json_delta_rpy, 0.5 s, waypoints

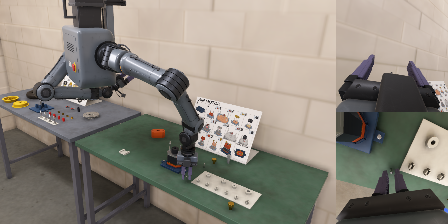R 288 -466 883, 0 0 -100, 77 -64 0, 20. L 328 232 1246, 86 0 51, 0 -100 0, 94. Base. Camera -401 -1396 1640, 49 80 -35, 85 -52 2

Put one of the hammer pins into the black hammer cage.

{"right": {"position": {"x": 0.1, "y": 0.0, "z": 9.8}, "rotation": {"roll": 0.0, "pitch": -0.1, "yaw": 0.0}, "grip": 0.00}, "left": {"position": {"x": 0.1, "y": 0.1, "z": 0.0}, "rotation": {"roll": 0.0, "pitch": 0.1, "yaw": 0.0}}, "base": {"forward": 0.1, "left": 0.0, "turn_left": 0.0}}
